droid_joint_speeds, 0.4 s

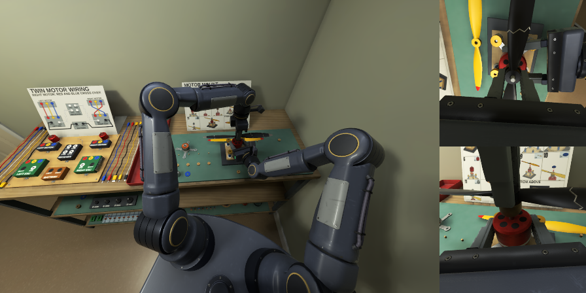R joints -11 62 15 110 -9 -51 -31, 545 114 115, 74 61 -26, 64 -77 0, 57. L joints 4 46 34 77 -43 76 -26, 544 113 177, 0 0 -100, -90 -43 0, 25. Torso joints 569. Base. Head 20 52. Camera 45 27 716, 58 21 -79, 35 -94 0

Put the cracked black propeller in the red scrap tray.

[0.00, 0.00, 0.00, 0.00, 0.00, 0.00, 0.00, 0.57, 0.08, -0.22, 0.04, 0.02, 0.11, 0.15, -0.13, 1.00, 0.000, 0.000, 0.000, 0.000, 0.00, 0.00]
